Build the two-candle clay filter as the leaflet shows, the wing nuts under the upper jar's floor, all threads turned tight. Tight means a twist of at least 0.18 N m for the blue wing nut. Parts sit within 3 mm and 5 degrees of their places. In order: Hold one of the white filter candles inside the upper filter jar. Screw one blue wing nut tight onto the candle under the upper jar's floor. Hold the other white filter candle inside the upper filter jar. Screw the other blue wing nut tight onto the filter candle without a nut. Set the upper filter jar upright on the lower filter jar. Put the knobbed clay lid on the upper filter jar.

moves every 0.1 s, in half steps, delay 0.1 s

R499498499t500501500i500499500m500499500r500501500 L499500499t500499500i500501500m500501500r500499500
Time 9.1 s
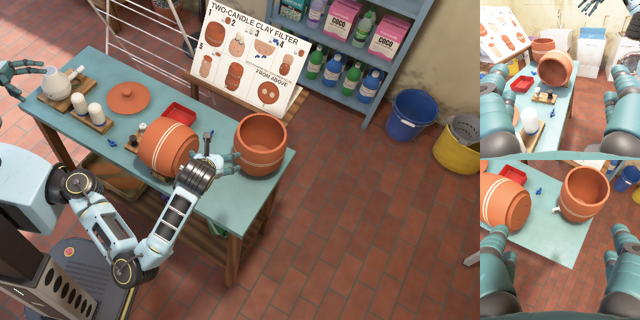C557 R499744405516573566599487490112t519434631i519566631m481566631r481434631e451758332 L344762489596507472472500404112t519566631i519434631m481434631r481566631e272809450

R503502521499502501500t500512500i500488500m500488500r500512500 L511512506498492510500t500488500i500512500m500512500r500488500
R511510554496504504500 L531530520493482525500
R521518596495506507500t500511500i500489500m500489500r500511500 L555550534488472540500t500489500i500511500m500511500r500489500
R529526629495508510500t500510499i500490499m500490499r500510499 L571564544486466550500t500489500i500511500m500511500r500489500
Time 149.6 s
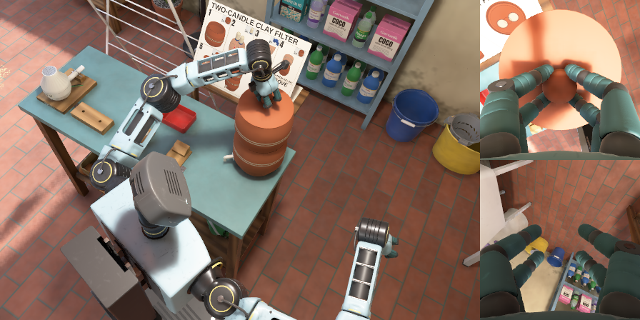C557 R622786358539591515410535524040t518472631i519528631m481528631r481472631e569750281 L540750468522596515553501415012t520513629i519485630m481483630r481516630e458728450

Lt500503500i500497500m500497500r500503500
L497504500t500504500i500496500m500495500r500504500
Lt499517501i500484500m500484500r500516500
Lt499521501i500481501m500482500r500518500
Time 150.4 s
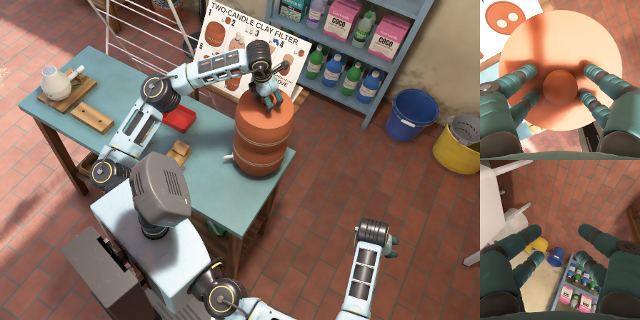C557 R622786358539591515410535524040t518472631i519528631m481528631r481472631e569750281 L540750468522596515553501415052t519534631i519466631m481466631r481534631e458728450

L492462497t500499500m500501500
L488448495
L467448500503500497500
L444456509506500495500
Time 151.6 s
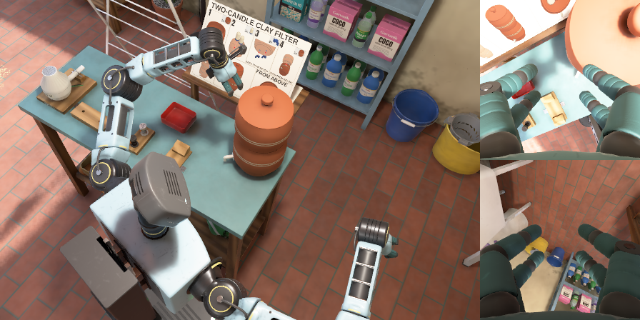C557 R622786358539591515410535524040t518472631i519528631m481528631r481472631e569750281 L504747481525593526554509416050t519533631i519467631m481467631r481533631e423733461

L392550523514494501500
L410542516514496501500
L439528509
hold
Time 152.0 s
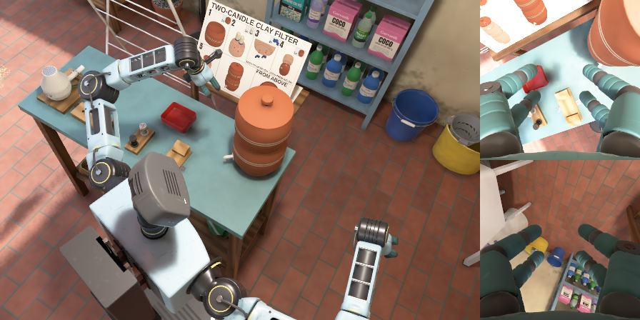C557 R622786358539591515410535524040t518472631i519528631m481528631r481472631e569750281 L489754485525591534556515419050t519533631i519467631m481467631r481533631e407739461

hold
hold
hold
hold
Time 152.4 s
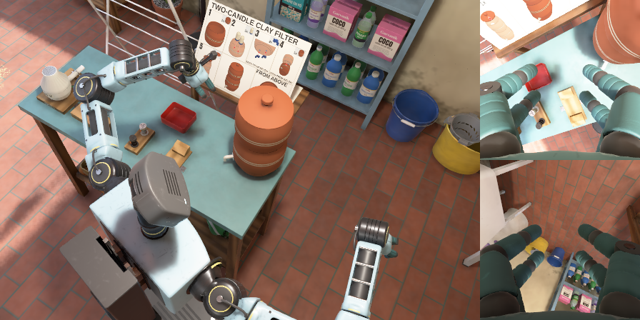C557 R622786358539591515410535524040t518472631i519528631m481528631r481472631e569750281 L487755485524591535556516419050t519533631i519467631m481467631r481533631e406740461

hold
hold
hold
L499500499
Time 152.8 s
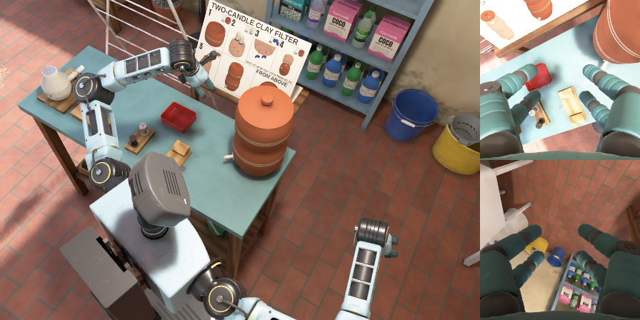C557 R622786358539591515410535524040t518472631i519528631m481528631r481472631e569750281 L487755485524591535556516419050t519533631i519467631m481467631r481533631e406740461

hold
hold
hold
hold
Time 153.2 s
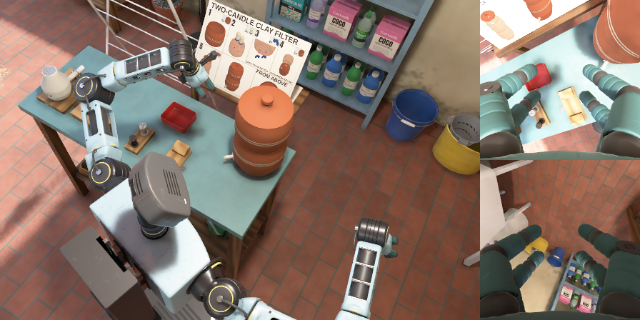C557 R622786358539591515410535524040t518472631i519528631m481528631r481472631e569750281 L487755485524591535556516419050t519533631i519467631m481467631r481533631e406740461

done
